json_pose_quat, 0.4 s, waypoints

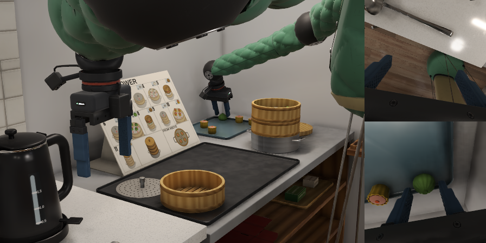R 797 -889 36, -6 -34 -94, 99 -16 0, 46. L 482 406 265, 0 0 -100, 0 -100 0, 110. Base. Camera 2 1055 529, 44 -86 -25, -89 -45 -1
{"right": {"position": [0.797, -0.889, 0.036], "rotation": [0.113, 0.750, 0.638, -0.133], "gripper": 0.046}, "left": {"position": [0.482, 0.406, 0.265], "rotation": [0.000, -1.000, 0.000, 0.001], "gripper": 0.110}, "base": [0.000, 0.000, 0.000]}

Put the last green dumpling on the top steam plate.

{"right": {"position": [0.797, -0.888, 0.020], "rotation": [0.114, 0.749, 0.639, -0.132]}, "left": {"position": [0.481, 0.406, 0.265]}}
